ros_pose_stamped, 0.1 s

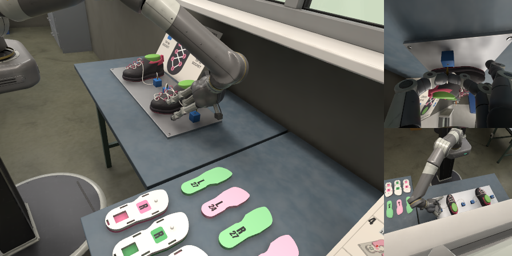R 594 -368 79, 18 59 -79, -95 30 1, 0, tips 0 -13 158, 30 94 176, 0 8 161, -30 103 173. Base. Camera 50 -923 532, 56 59 -58, 76 -64 9
pose: {position: {x: 0.5937, y: -0.3677, z: 0.0792}, orientation: {x: -0.558, y: 0.763, z: 0.194, w: 0.260}}
gripper: {position: 0.0000}
thumb: {thumb_x: 0.0000, thumb_y: -0.0129, thumb_z: 0.1579}
index: {index_x: 0.0303, index_y: 0.0942, index_z: 0.1761}
middle: {middle_x: 0.0000, middle_y: 0.0084, middle_z: 0.1609}
ring: {ring_x: -0.0303, ring_y: 0.1029, ring_z: 0.1735}
base: {forward: 0.0000, left: 0.0000, turn_left: 0.000}

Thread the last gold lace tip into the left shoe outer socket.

pose: {position: {x: 0.5935, y: -0.3657, z: 0.0772}, orientation: {x: -0.558, y: 0.761, z: 0.196, w: 0.267}}
thumb: {thumb_x: 0.0000, thumb_y: -0.0069, thumb_z: 0.1539}
index: {index_x: 0.0303, index_y: 0.0937, index_z: 0.1766}
middle: {middle_x: 0.0000, middle_y: -0.0026, middle_z: 0.1544}
ring: {ring_x: -0.0303, ring_y: 0.1083, ring_z: 0.1704}
